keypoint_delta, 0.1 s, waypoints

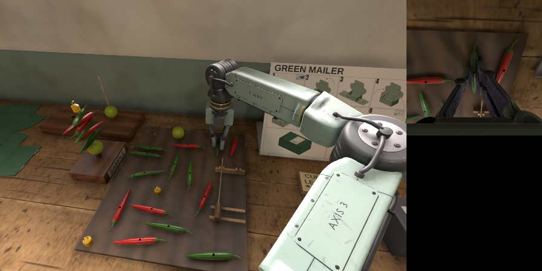R 52 468 516, 1 100 0, 99 0 -12, 12. Base. Camera 1357, 0 65 76, 100 0 0

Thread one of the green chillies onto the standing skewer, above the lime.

R499434503505500500496500501 B500500500
